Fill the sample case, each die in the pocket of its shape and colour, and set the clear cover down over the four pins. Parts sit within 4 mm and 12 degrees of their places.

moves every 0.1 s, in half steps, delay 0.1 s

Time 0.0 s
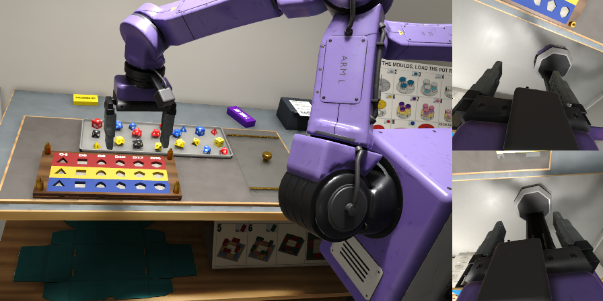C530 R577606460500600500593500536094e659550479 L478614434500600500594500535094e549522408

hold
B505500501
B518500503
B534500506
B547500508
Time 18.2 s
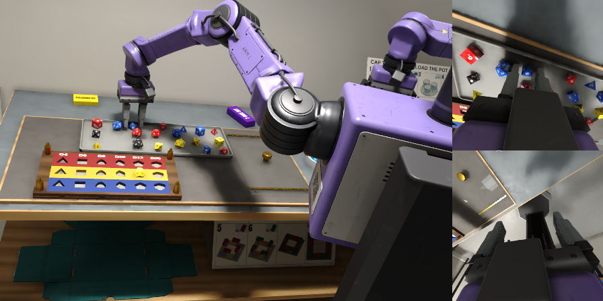C530 R611606491500600500599500486094e692550469 L460662539500600500593500536033e516565492

L502500499502500499483
hold
hold
hold
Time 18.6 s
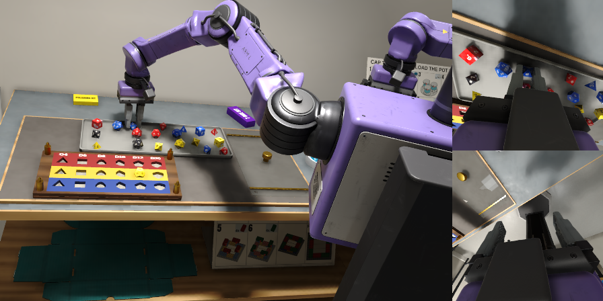C530 R611606491500600500599500485094e692550469 L460662539500600500593500536020e516565492

L500500500500500500495
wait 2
L499488498
L499474498e508486498
L499450494500504500500e513470496
L500432487500510500500
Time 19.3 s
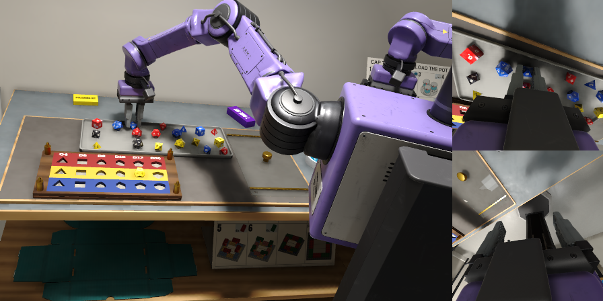C530 R611606491500600500599500486094e692550469 L460661539500600501593500536020e516564492

L498430465500522500500
L498442441498532501500
L496464415498542501500
L494482398498546501500
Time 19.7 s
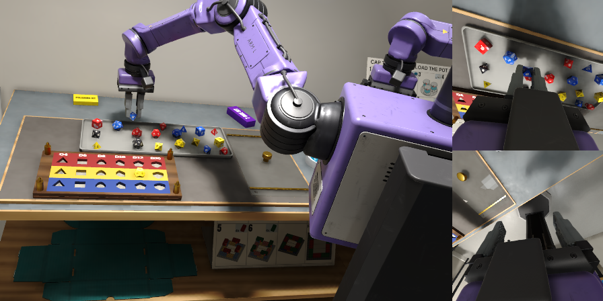C530 R612606491500600500599500485094e692550469 L460651535500600501596500527020e518555489

L493494385500548500500
L493500381500548500500
L494502380499550498500e485448452
L494502380497550499500
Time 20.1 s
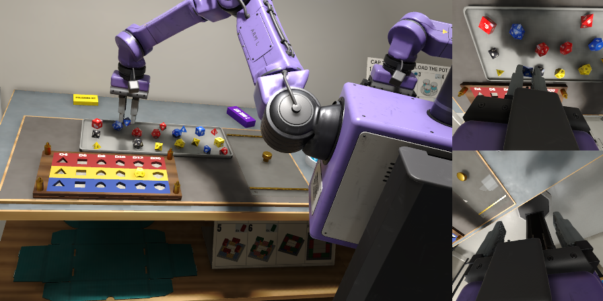C530 R611606491500600500599500486094e692550469 L459649518500600501600500502020e517545482

L494500380498550501500
L494500380498550501500
L494500380500550500500
L494500380500550500500
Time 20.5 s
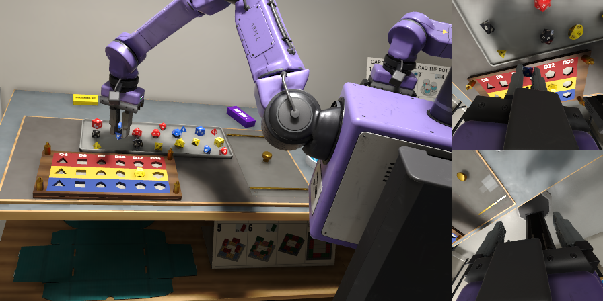C530 R611606491500600500599500486094e692550469 L457649499500600501597500475020e514537474

L494502380500550500500
L493502381498550501500e478472437
L494502385498548501500e484480450
L495504391498548501500e489486463
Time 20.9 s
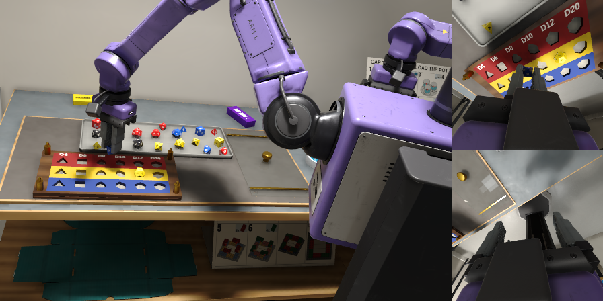C530 R611606491500600500599500486094e692550469 L456649480500600501586501450020e509531463

L496514411498544501500e485498478
L498528432500538500500e480510492
L498538459e478518504
L498538479500514500500e480522510
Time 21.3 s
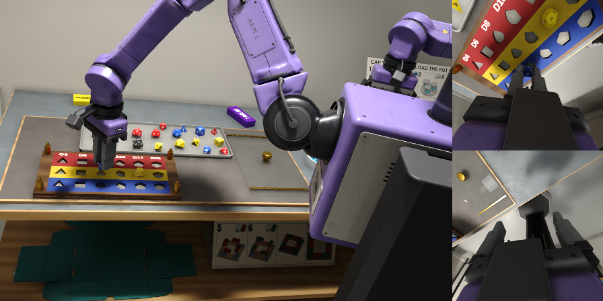C530 R612606491500600500599500485094e692550469 L456651465500600501571501430020e507530458

L498526492e487516511
Le494510505
hold
hold
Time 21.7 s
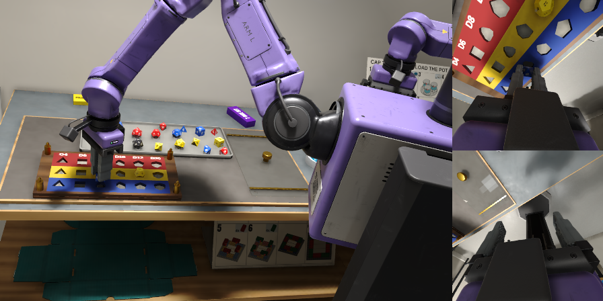C530 R611606491500600500599500485094e692550469 L455656463500600501567500426020e504533459

L500500500
hold
L500502500
L500508500
L502516499
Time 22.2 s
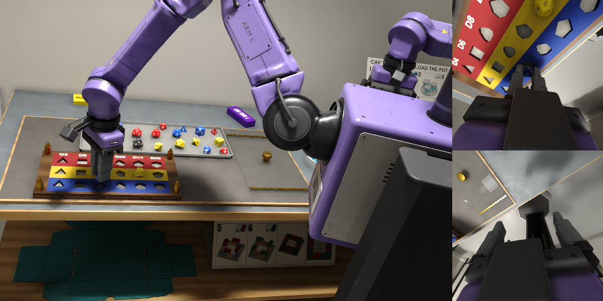C530 R611606491500600500599500486094e692550469 L455656463500600501567501426020e504533459

L502520499
L500520500
L501518502
L500516500498500501500
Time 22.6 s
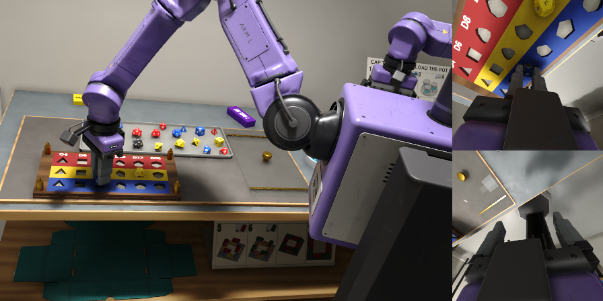C530 R611606491500600500599500486094e692550469 L455659462500600501567501426020e502534459

L500512500
L502510499
hold
hold
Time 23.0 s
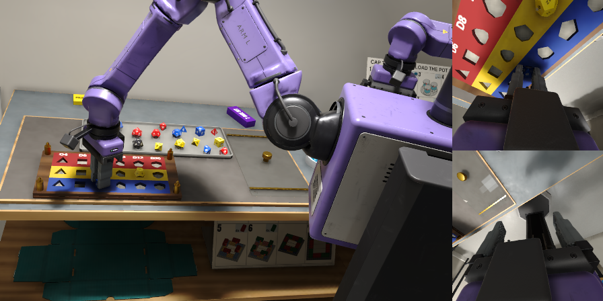C530 R611606491500600500599500486094e692550469 L455661463500600500567500426020e501536460

hold
L500500500500500500510
L500500500500500500507
hold
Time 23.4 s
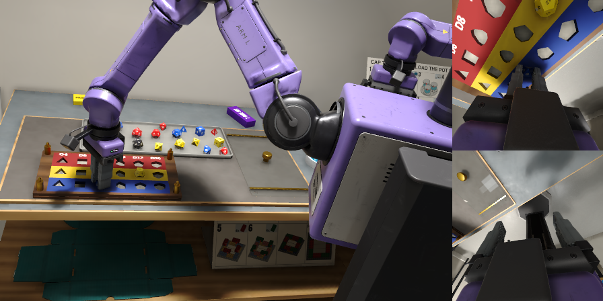C530 R611606491500600500599500485094e692550469 L455661462500600500567500426030e501536460

L500500500
L500498500
L500488500
L500476500
L499456507502498499500
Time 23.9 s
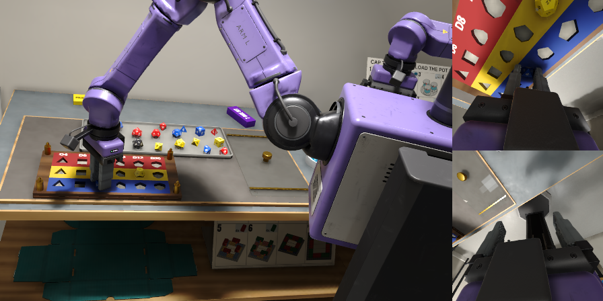C530 R611606491500600500599500486094e692550469 L455661463500600500567500426027e501536460

L496444520503494501500
L488450548504488503500
L480466577504482504495
L473484607505480506500
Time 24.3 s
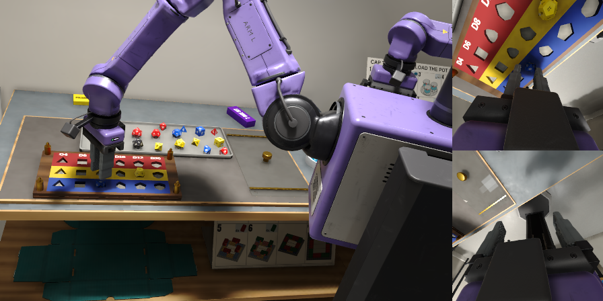C530 R611606491500600500599500486094e692550469 L455654465499600501569501428027e506532460

L467494628506478508500e513530558
L464498638508476507500e512540565
L463500643508476507500
L465504638509476509500
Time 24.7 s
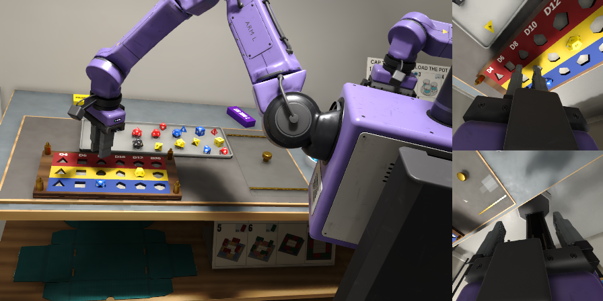C530 R611606491500600500599500486094e692550469 L450652483495600503577506436022e509536468

L469512627507478510500
L474520600506480508500
L482524571505484506500
L489520541
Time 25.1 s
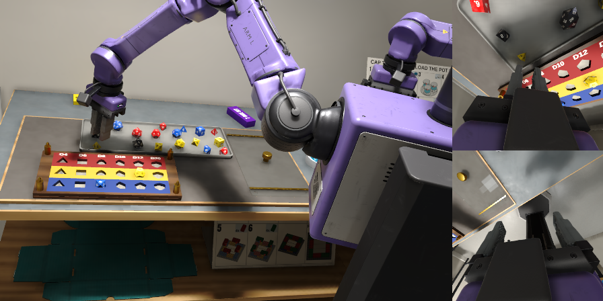C530 R611606491500600500599500485094e692550469 L445653504490599506584511447022e510544477

hold
hold
hold
hold
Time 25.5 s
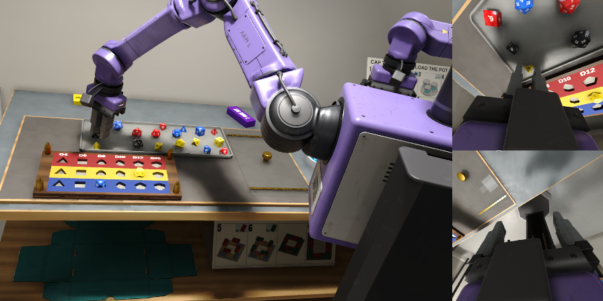C530 R611606491500600500599500486094e692550469 L443656509488599507586514450022e509547480

hold
L500512500
L500524500
L500536500
L500540500
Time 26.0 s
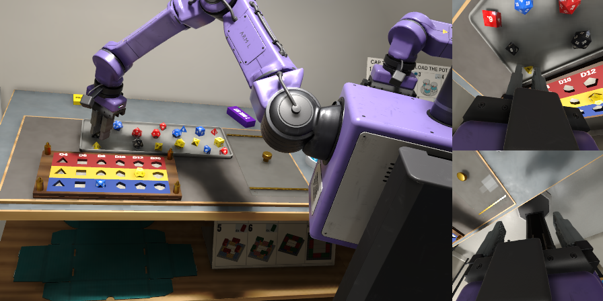C530 R611606491500600500599500486094e692550469 L443657509488599507586514450022e509548480

L500534500
L500526500
hold
L500506500
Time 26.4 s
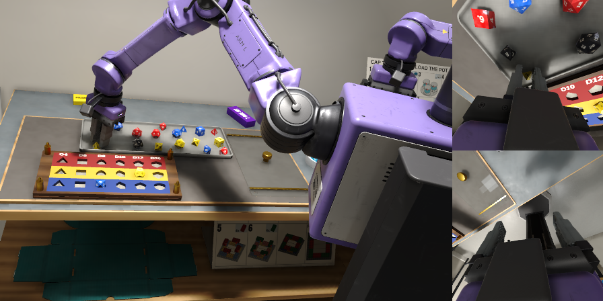C530 R611606491500600500599500486094e692550469 L443663509488599507586514450022e507551481

hold
L500500500500500500495
L500500500
hold
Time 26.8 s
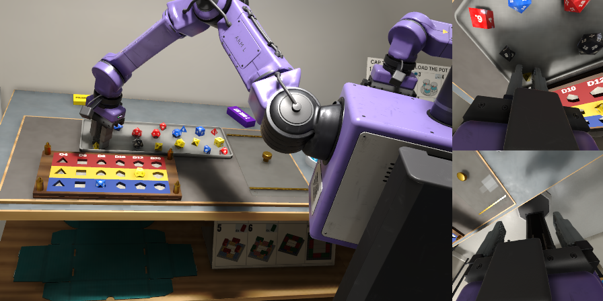C530 R611606491500600500599500485094e692550469 L443664509488599507586514450017e506552481

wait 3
L502500499500500500497
hold
L500500500500500500497
hold
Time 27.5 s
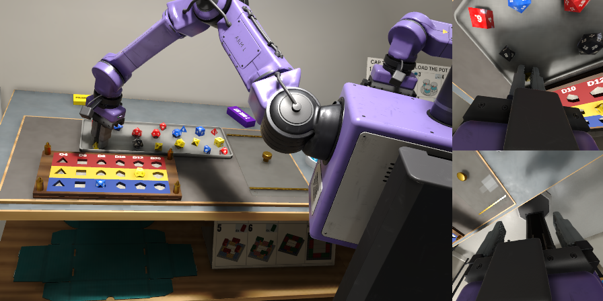C530 R611606491500600500599500486094e692550469 L443664509488599507586514450014e506552481

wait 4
L500502500
hold
L500500500
hold
L500496500
L500494500
L500490500
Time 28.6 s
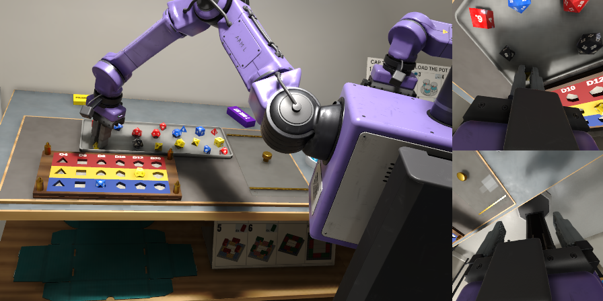C530 R611606491500600500599500486094e692550469 L443663509488599507586514450012e507552481

L500488500
L500490500
hold
hold
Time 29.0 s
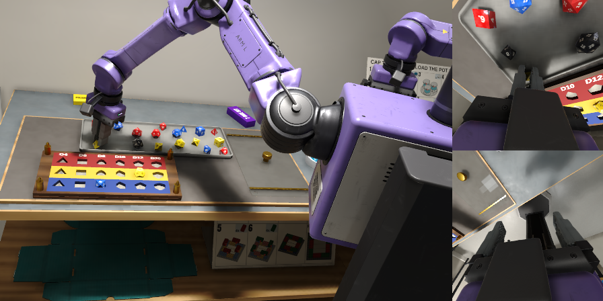C530 R611606491500600500599500486094e692550469 L443662509488599507586514450012e507551480

hold
L500488500
L498474496500496500500e514488502
L496452487500482500500
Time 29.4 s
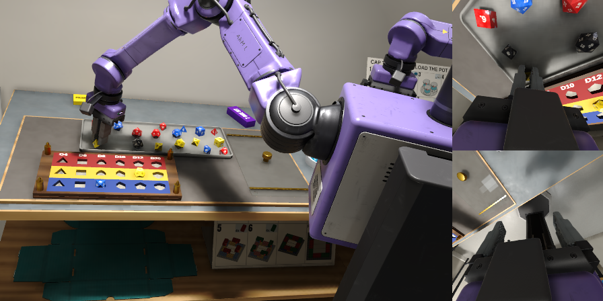C530 R611606491500600500599500486094e692550469 L443661509488599507586514450012e507551480

L489438470500464500500
L478442442500436500500
L466458412500414500500
L455478386500398500500
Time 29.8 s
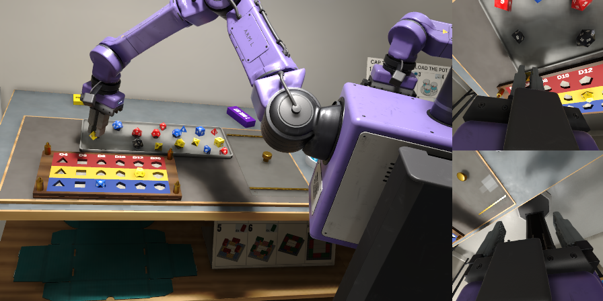C530 R612606491500600500599500485094e692550469 L441652503487599505594514470012e511546480

L446490373500392500500e487512500
L446498368499390498500e476524501
L449502374500392500500
L459512395498402501500
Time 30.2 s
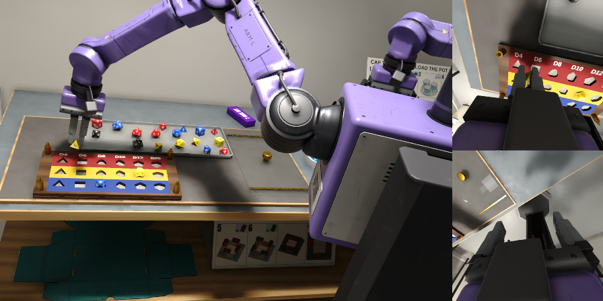C530 R611606491500600500599500486094e692550469 L433651484487599497595513527012e509547480

L471524418498418501500
L482534451498444501500
L491536473
L496526491500488500500
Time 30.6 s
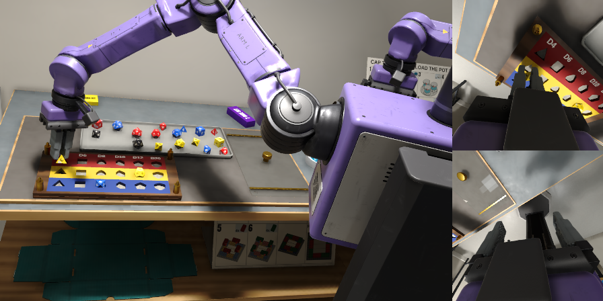C530 R611606491500600500599500486094e692550469 L428654472490599491575514564012e504552479

L499514498
hold
hold
hold
L502508499
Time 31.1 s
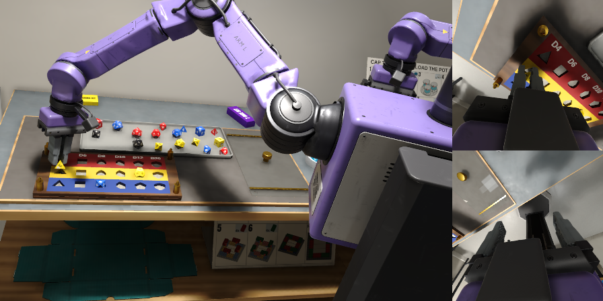C530 R611606491500600500599500485094e692550469 L428657471490599491573514567012e503554479

L502516499
L502522499
L500520500
L500516500
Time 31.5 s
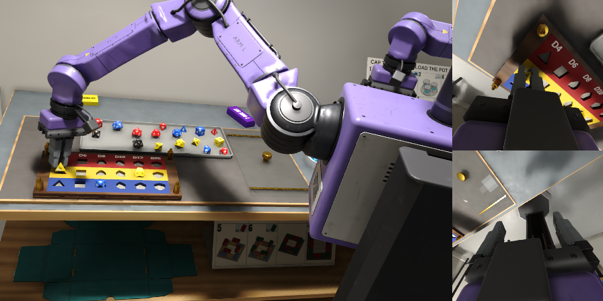C530 R611606491500600500599500486094e692550469 L428659471490599491573513567012e502555479

L500512500
L500508500
L500506500
hold
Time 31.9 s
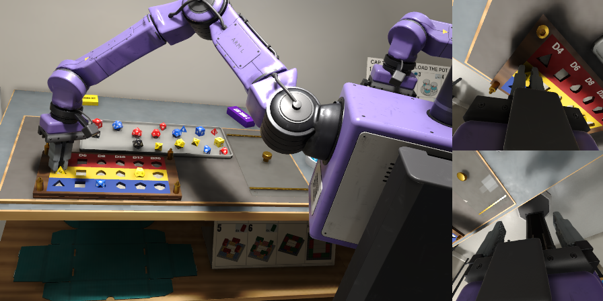C530 R611606491500600500599500486094e692550469 L428661471490599491573514566012e501557479

hold
hold
hold
L500500500500500500508
hold
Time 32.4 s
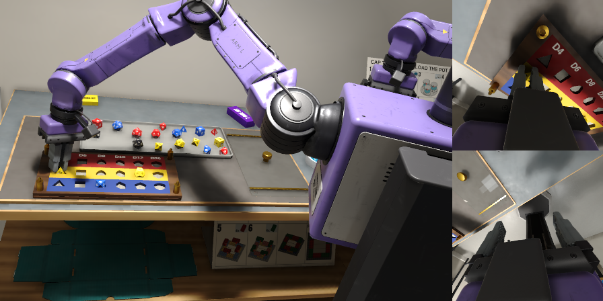C530 R611606491500600500599500486094e692550469 L428662471490599491573514566012e501557479

hold
hold
L500494500
L500482500
L504464503
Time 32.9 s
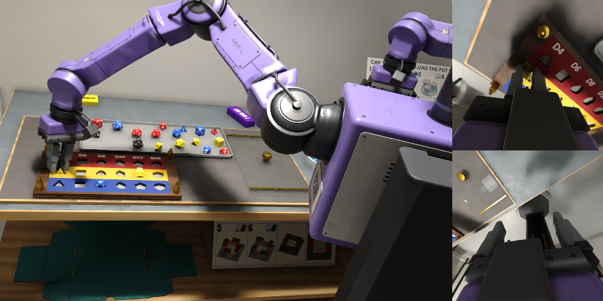C530 R611606491500600500599500486094e692550469 L428661471490599491573514566020e501557479

L511448508
L526446525502500499500e539468512
L544456545503502496500e549470518
L565474568503502496519
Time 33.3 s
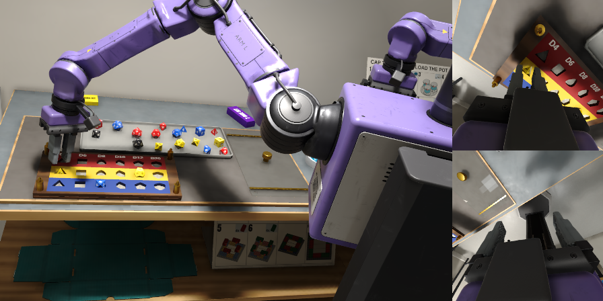C530 R611606491500600500599500486094e692550469 L429655472490599491573513566020e504553480

L583488586503502496500
L593496599504502496500
L601498604504504496500
L601498606504504494500e576490527
